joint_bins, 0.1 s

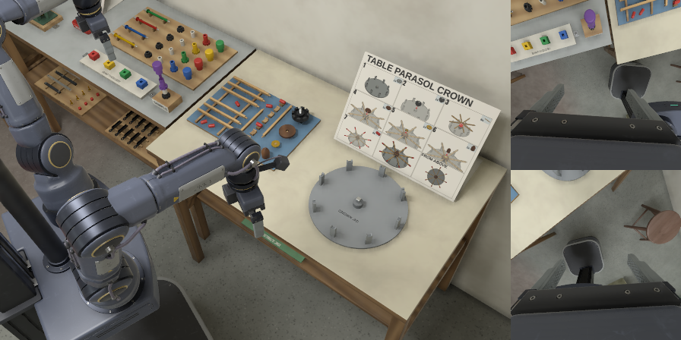R joints 1 8 6 100 -21 75 19, 402 -260 332, 0 0 -100, -15 -99 0, 110. L joints 33 2 4 89 -18 80 -28, 341 466 353, 0 0 -100, 0 -100 0, 110. Torso joints 588. Base. Camera 142 -874 1364, 26 55 -80, 85 -52 -8

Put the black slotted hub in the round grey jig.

128 128 128 128 128 128 128 255 128 128 128 128 128 128 128 255 128 146 115 125
